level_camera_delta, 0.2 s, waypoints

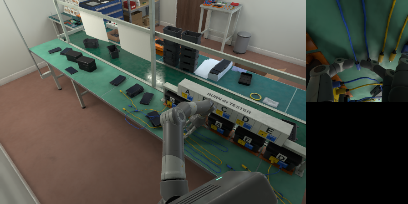R 261 1107 902, -23 96 13, -79 -11 -60, 17, tips 0 -21 158, 30 123 158, 0 19 160, -30 124 157. Base. Camera 1868, -2 68 74, 100 3 0

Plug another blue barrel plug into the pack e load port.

R499507498500500500501t500500500i500501499m500500500r500500500 B500500500
